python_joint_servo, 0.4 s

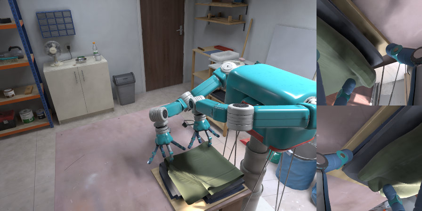R joints 65 9 -28 56 58 -94 -54, 562 -21 947, -3 37 -93, -7 92 37, 60, tips 0 -37 123, 96 0 108, 0 37 123, -93 0 111. L joints 98 2 -88 78 -81 96 8, 342 -42 946, -3 37 -93, 7 -93 -37, 60, tips 0 37 123, 91 0 113, 0 -37 123, -92 0 112. Torso joints 475. Base. Camera 868 688 1659, -31 -82 -48, -93 37 -4
right.servo_j([1.142, 0.159, -0.480, 0.981, 1.008, -1.649, -0.941])
right.gripper.move(0.060)
right.move_thumb(0.000, -0.037, 0.123)
right.move_index(0.096, 0.000, 0.108)
right.move_middle(0.000, 0.037, 0.123)
right.move_ring(-0.093, 0.000, 0.111)
left.servo_j([1.711, 0.041, -1.529, 1.359, -1.420, 1.678, 0.133])
left.gripper.move(0.060)
left.move_thumb(0.000, 0.037, 0.123)
left.move_index(0.091, 0.000, 0.113)
left.move_middle(0.000, -0.037, 0.123)
left.move_ring(-0.092, 0.000, 0.112)
torso.move(0.475)
base.move(0.000, 0.000, 0.000)

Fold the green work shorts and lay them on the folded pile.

right.servo_j([1.146, 0.168, -0.490, 0.993, 0.998, -1.666, -0.930])
right.move_index(0.097, 0.000, 0.109)
right.move_ring(-0.096, 0.000, 0.109)
left.servo_j([1.711, 0.053, -1.515, 1.370, -1.423, 1.661, 0.132])
left.move_index(0.096, 0.000, 0.108)
left.move_ring(-0.095, 0.000, 0.109)
